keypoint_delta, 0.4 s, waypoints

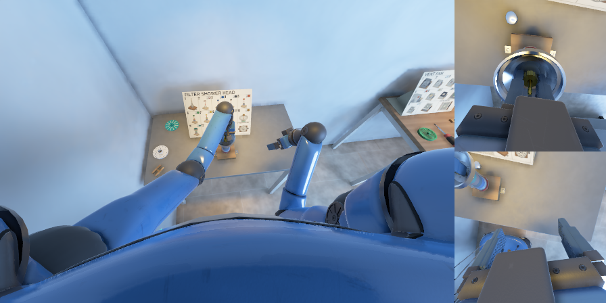R 245 630 395, -20 90 39, 89 0 45, 94. L -9 733 489, 0 100 0, 100 0 3, 25. Base. Camera 905, 0 88 48, 100 0 0

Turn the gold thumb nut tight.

R500500500 L500500501477501470523501527 B500500500
